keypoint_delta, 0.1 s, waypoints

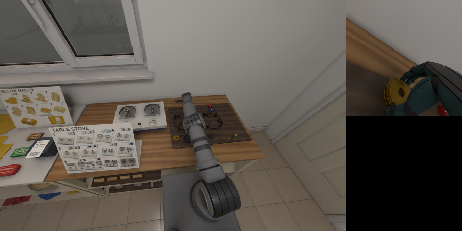R 116 695 718, 1 100 2, 32 -2 95, 51, tips 13 7 105, 20 70 105, 6 71 105. Base. Head -6 49. Camera 754, 0 75 66, 100 0 0

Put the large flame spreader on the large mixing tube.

R517419481504499514496500485t501525496i499488499m500486497 B500499500 E497497
